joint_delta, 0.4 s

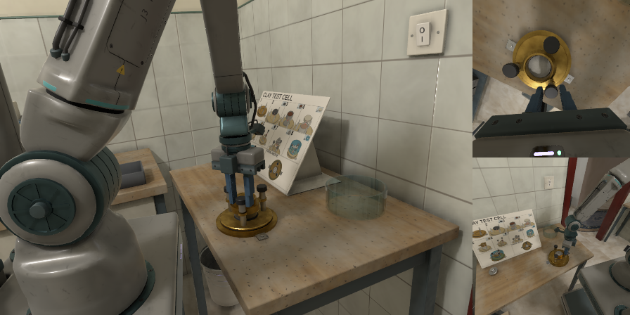R joints 2 26 51 135 -38 34 -148, 313 235 82, 0 0 -100, 74 -68 0, 33. Torso joints 548. Base. Camera 225 -374 372, 13 95 -30, 98 -17 -9

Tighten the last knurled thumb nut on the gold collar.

R499499499500501500503485 B500500500
